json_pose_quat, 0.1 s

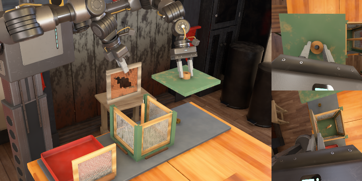R 541 107 1238, 10 41 -91, 97 -23 0, 7. L 664 382 1162, 38 -20 -91, -47 -88 0, 38. Base. Camera 1292 -702 1714, -58 68 -46, 75 66 2
{"right": {"position": [0.541, 0.107, 1.238], "rotation": [0.132, -0.766, -0.605, -0.171], "gripper": 0.007}, "left": {"position": [0.664, 0.382, 1.162], "rotation": [0.052, 0.948, -0.234, 0.211], "gripper": 0.038}, "base": [0.000, 0.000, 0.000]}

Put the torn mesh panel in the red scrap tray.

{"right": {"position": [0.544, 0.048, 1.235], "rotation": [0.134, -0.766, -0.605, -0.169], "gripper": 0.000}, "left": {"position": [0.664, 0.381, 1.163], "rotation": [0.051, 0.948, -0.234, 0.211], "gripper": 0.000}}
